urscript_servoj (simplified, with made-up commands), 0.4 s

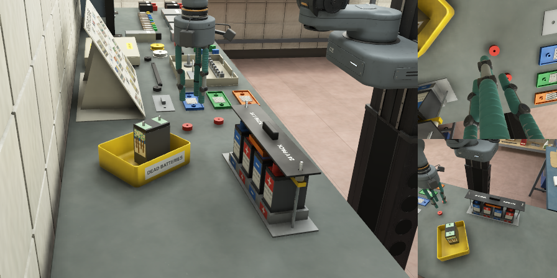R joints 4 -13 33 110 -11 44 -36, 562 43 113, -1 0 -100, 55 -84 -1, 42. Torso joints 852. Camera 779 1178 561, -20 -87 -45, -98 21 4
servoj([0.0770, -0.2348, 0.5683, 1.9214, -0.1995, 0.7717, -0.6234])
rq_move(171)
set_torso([0.852])

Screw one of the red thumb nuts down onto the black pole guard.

servoj([0.1127, -0.2150, 0.7335, 1.9179, -0.1542, 0.5748, -0.6175])
